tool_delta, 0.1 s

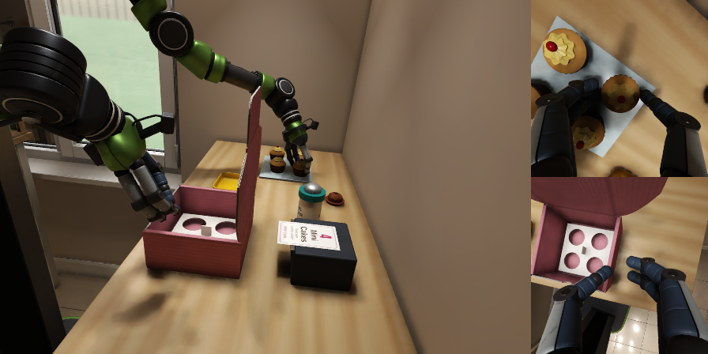R -137 255 426, 46 88 12, 19 3 -98, 20, tips 0 -19 145, 12 18 147, -12 18 147. L 145 377 929, 27 96 12, 41 0 -91, 57, tips 0 37 145, 12 -37 147, -12 -37 147. Base. Camera 418, 3 42 91, 100 -8 0

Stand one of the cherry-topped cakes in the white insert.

R500500500500500500499i500500500m500499500 L500500500500500500491t500495500i500505500m500505500 B500500500
